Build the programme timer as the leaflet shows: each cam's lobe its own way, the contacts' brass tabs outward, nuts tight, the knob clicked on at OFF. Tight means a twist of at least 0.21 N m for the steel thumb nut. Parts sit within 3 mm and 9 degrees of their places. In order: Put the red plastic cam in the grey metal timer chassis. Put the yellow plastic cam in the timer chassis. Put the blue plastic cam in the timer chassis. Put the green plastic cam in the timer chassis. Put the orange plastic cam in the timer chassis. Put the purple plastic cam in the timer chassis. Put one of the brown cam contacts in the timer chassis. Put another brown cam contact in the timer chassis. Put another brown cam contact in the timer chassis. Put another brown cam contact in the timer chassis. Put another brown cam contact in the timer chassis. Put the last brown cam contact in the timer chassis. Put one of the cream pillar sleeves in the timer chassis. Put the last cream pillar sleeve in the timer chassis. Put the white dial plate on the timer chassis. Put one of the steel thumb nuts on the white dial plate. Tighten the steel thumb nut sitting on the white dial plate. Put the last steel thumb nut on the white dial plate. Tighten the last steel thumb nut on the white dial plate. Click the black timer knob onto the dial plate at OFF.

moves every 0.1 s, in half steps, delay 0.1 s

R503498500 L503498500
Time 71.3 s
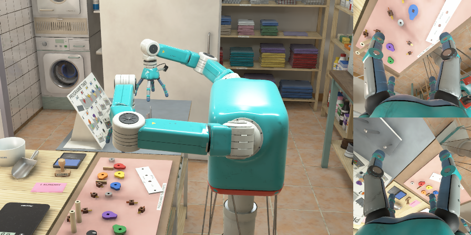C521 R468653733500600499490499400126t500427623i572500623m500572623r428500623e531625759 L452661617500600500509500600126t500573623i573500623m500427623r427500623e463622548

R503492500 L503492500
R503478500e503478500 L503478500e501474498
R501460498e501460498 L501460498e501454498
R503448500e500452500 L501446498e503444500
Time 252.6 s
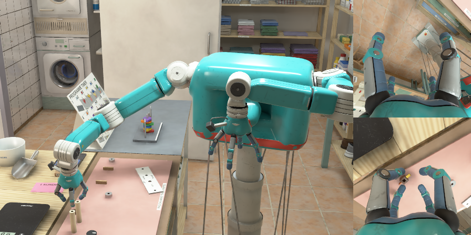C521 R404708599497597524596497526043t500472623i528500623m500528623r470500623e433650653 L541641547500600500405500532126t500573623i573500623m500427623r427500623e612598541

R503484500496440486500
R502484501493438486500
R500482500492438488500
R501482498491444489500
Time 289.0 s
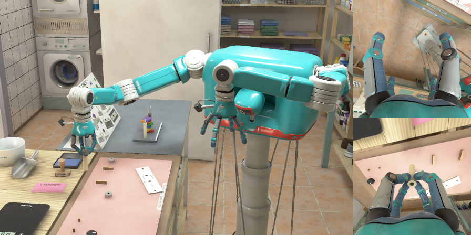C521 R412676626500600500588500547013t500487622i513500622m500513622r487500622e445638688 L535641581500600500413500550126t500573623i573500623m500427623r427500623e603598562

hold
hold
L500496503
hold
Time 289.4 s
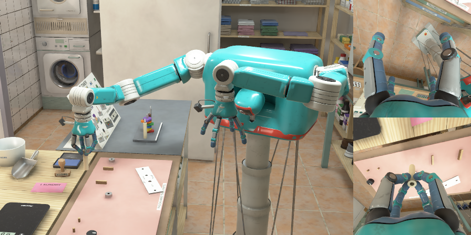C521 R412676627500600500588500547013t500487622i513500622m500513622r487500622e445638689 L535640582500600500414500550126t500573623i573500623m500427623r427500623e603598561

hold
L502496504
L502496504 B500500500
R506492518e495494522 L502498501
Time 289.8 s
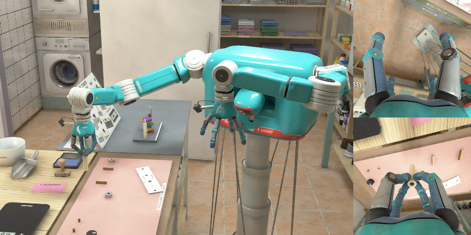C521 R412676626500600500588500547013t500487622i513500622m500513622r487500622e445638689 L535641581500600500414500550126t500573623i573500623m500427623r427500623e603598561

R513484543e486484556
R522482576500498500500e481468597
R532488607e486458627
R538492622500498497500e499458636
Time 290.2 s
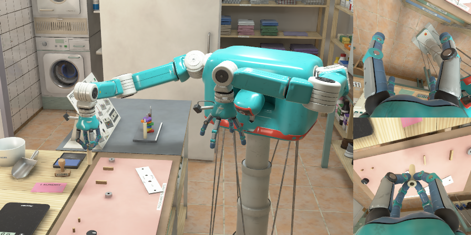C521 R415673638499600500588501548013t500487622i513500622m500513622r487500622e443634701 L535641581500600500414500550126t500573623i573500623m500427623r427500623e603598562

R539494623500496497500e513462632
R536494615e524468620
R531494605501498498500e528462603
R527494597501496498500e531454590
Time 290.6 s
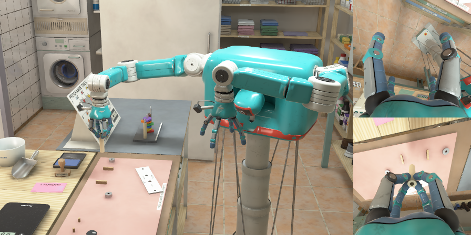C521 R422673660499600499587501549013t500487622i513500622m500513622r487500622e445626729 L535641581500600500414500550126t500573623i573500623m500427623r427500623e603598561

R528492590e538470585
R528492587501496498500e543490579
R527496592501496498500i489499494m500490495r511499494e550506577
R529494604500496500500e566524586
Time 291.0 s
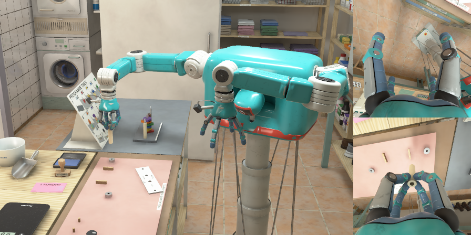C521 R428671682500600500585501552013t500487622i513500622m500513622r487500622e453619748 L535641581500600500414500550126t500573623i573500623m500427623r427500623e603598561

R535492619500496500500
R537492626
R537492626501496498500
R534492624503494500500i489499494r511499494
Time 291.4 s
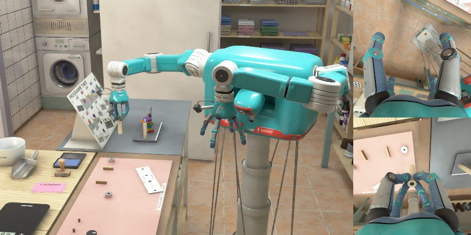C521 R436671708500600499584501554013t500487622i513500622m500513622r487500622e471626768 L535641581500600500414500550126t500573623i573500623m500427623r427500623e603598561

R534494624i488499494r511499494e606524554
R537494623501496498500i488499494r511499494e610520547
R537494623500494500500i488499494m500489495r511499494
R537494623i488499494r511499494
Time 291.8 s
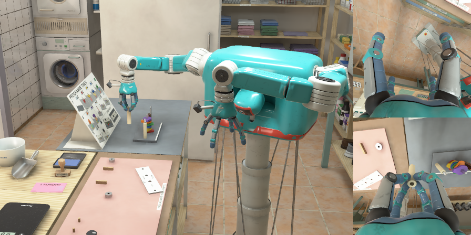C521 R443670735500600499582501557013t500487622i513500622m500513622r487500622e494631781 L535641581500600500414500550126t500573623i573500623m500427623r427500623e603598561

R535494622503496500500i488499494r511499494
R534492624503496500500i488499494r511499494e583510508
R534494624501496498500i488499494r511499494e575518501
R535496622500496500500i489498494r511498494e568504500
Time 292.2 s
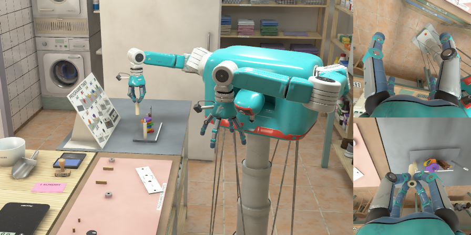C521 R451669762500600500580501560013t500487622i513500622m500513622r487500622e516631786 L535641581500600500414500550126t500573623i573500623m500427623r427500623e603598561

R537494623500496500500i489498494r511498494e557500498
R535492625501496498500i489498494r511498495e541508495
R535492622503496500500i489498494r511498495e528508495
R531496608i489498494r511498495e518504497
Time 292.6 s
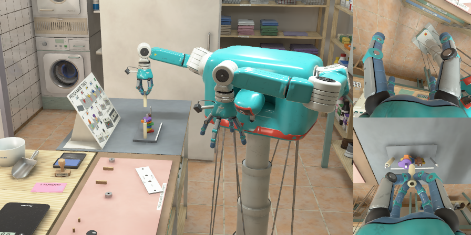C521 R459668789500600499579501562013t500487622i513500622m500513622r487500622e528632785 L535641581500600500414500550126t500573623i573500623m500427623r427500623e603598561

R527498592i489498494r511498494e508500499
R519500567501498498500i489498494r511498494e500500500
R510502543i489498495m500490495r511498495
R503502521i489498495r510498495
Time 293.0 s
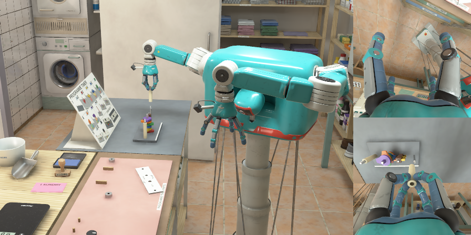C521 R464668807500600499578501563013t500487622i513500622m500513622r487500622e531633785 L535641581500600500414500550126t500573623i573500623m500427623r427500623e603598561

R502500507i489498495r510498495
R500500500t500507497i489498494r510498495
Ri489498494r510498495
Ri490498494m500491495r510498495
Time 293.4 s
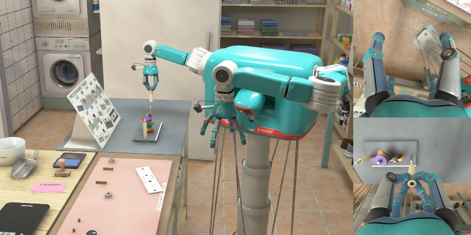C521 R465669809500600500578500563013t500487622i513500622m500513622r487500622e531632785 L535641581500600500414500550126t500573623i573500623m500427623r427500623e603598561

R500498500t500506497i490498495m500492496r509498495
Ri491498495r509498496
Ri491498496m500493497r508498496
Ri492498496r508498496
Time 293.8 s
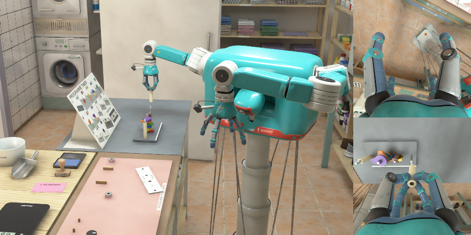C521 R464669809500600500578500563013t500487623i513500622m500513622r486500622e531632785 L535641581500600500414500550126t500573623i573500623m500427623r427500623e603598561

Ri492498496r508498496
Ri492498496r508498496
Ri492498496r508498496
R501498498i492498496m500493497r508498496
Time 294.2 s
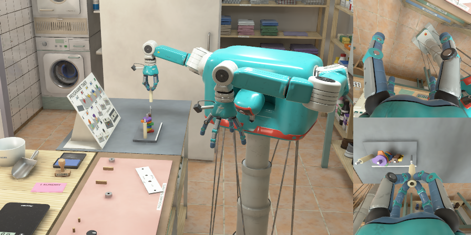C521 R464669809500600500578500563013t500487622i513500622m500513623r486500622e531632785 L535641581500600500414500550126t500573623i573500623m500427623r427500623e603598561

Ri492498496r508498496
Ri492498496r508498496
Ri492498496r508498496
Ri492498496r508498496
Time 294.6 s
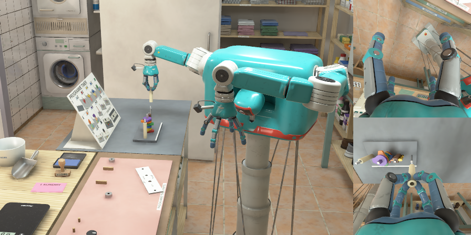C521 R465669808500600500578500563013t500487622i513500622m500514623r486500622e531633785 L535641581500600500414500550126t500573623i573500623m500427623r427500623e603598561

Ri492498496r507498496
Ri492498496r507498496
Ri492498496r508498496
Ri491498495m500493496r508498496
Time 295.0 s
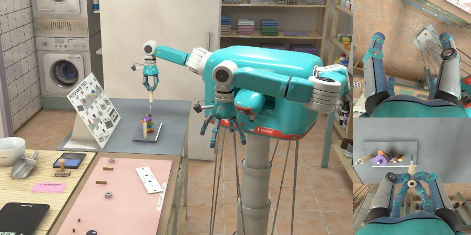C521 R465669808500600500578500563013t500487622i513500622m500514623r486500622e531633785 L535641581500600500414500550126t500573623i573500623m500427623r427500623e603598561

Ri491498495m500492496r509498496
Ri491498495r509498496
R497504500t500507497i490498495m500491496r510498496
R494520500t500507496i490498495m500491495r510498495
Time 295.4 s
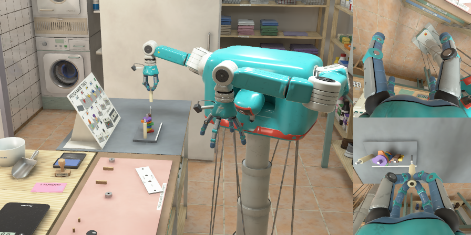C521 R465670808500600500578500563013t500487622i513500622m500513622r486500622e531633785 L535641581500600500414500550126t500573623i573500623m500427623r427500623e603598561

R494528500i490498495r510498495
R497522500i490498495m500492496r510498495
R500512500i490498495m500491496r510498495
R502506501t500508496i488497494m500489495r512497494
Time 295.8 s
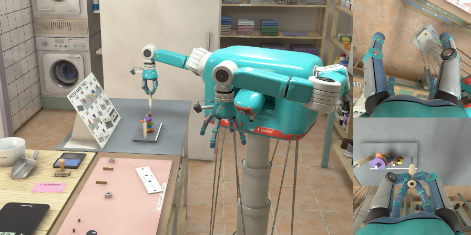C521 R463675808500600500578500563013t500487622i513500622m500513622r486500622e530635784 L535641581500600500414500550126t500573623i573500623m500427623r427500623e603598561

R500506500t500509495i487497493m500488494r512497493
R500506500i487497493r512497493
R500506500i487497493r512497493
Ri487497493r512497494
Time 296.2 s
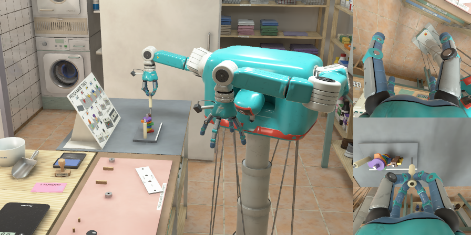C521 R464677808500600500578500563012t500487622i513500622m500513622r487500622e530636784 L535641581500600500414500550126t500573623i573500623m500427623r427500623e603598561

R500500500i486497492m500487493r513497493
Rt500509495i486497492r513497493
Ri486497492r513497493
Rt500510495i486497492r513497493
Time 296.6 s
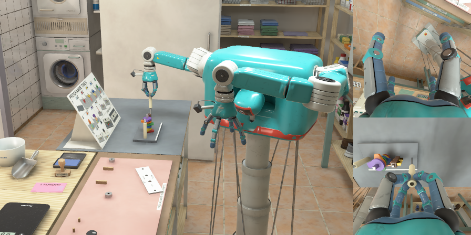C521 R463678808500600500578500563012t500487622i513500622m500513622r487500622e530636784 L535641581500600500414500550126t500573623i573500623m500427623r427500623e603598561

Ri486497492r514497493
R500510500i486497492r514497493
R500540500i486497492r514497493e501526490
R500568500i486497492r513497493e500540484
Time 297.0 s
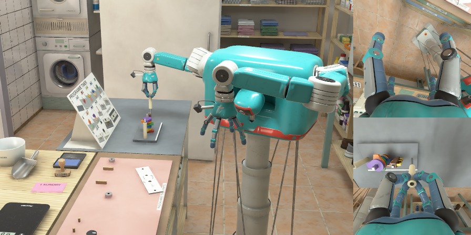C521 R463680808500600500578500563012t500487622i513500622m500513622r487500622e530637784 L535641581500600500414500550126t500573623i573500623m500427623r427500623e603598561

R500588500t500509495i487497493m500488494r513497493e498546480
R500584500i487497493r512497493
R498562499i488497493m500489494r512497494
R498534499i488497493r512497494
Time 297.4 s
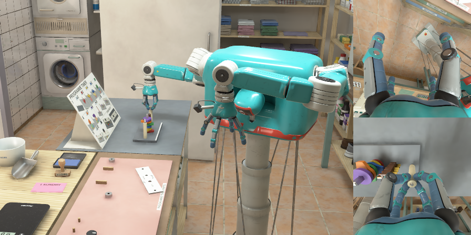C521 R464698808501600500578500563012t500487622i513500622m500513622r487500622e530645780 L535641581500600500414500550126t500573623i573500623m500427623r427500623e603598561

R498512499i487497494m500488494r512497494
Ri487497493r513497493
Ri487497493m500487493r513497493
Ri487497492r513497493
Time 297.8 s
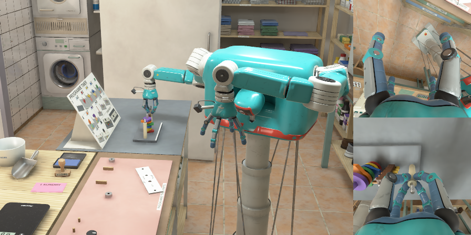C521 R464701808500600500578500563012t500488622i513500622m500514622r487500622e530647779 L535641581500600500414500550126t500573623i573500623m500427623r427500623e603598561

Rt500505498i492498497m500493497r507498497
Rt500501500i499500500m500499500r501500500
Rt500499500i501500500m500501500r499500500
Rt500497500i502500500m500502500r497500500
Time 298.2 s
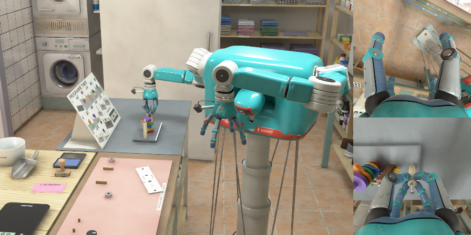C521 R464701808500600500578500563014t500487623i513500623m500515623r486500623e530647779 L535641581500600500414500550126t500573623i573500623m500427623r427500623e603598561

Rt500496499i504500499m500503499r497500499
Rt500492500i508500500m500507500r493500500
Rm500508500r493500501
Rt500494501i506500501m500506500
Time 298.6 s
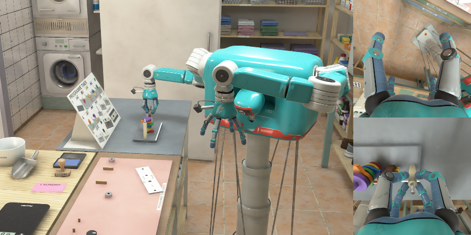C521 R463701808500600500578500563025t500481622i518500622m500519623r481500622e530647779 L535641581500600500414500550126t500573623i573500623m500427623r427500623e603598561

hold
Ri502500501
R502484501r499500500
R502458501m500500501
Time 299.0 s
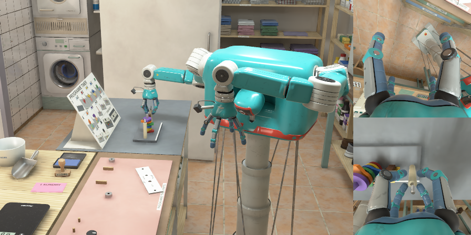C521 R463701808500600500578500563033t500477623i523500623m500524622r477500623e530647779 L535641581500600500414500550126t500573623i573500623m500427623r427500623e603598561

R500438487
R501432456500498500500e516488503
R503444423499496502500t500492500i508500500m500507500r492500500e520502496
R502470393499494502500t500484500i516500500m500516500r484500500e518516489
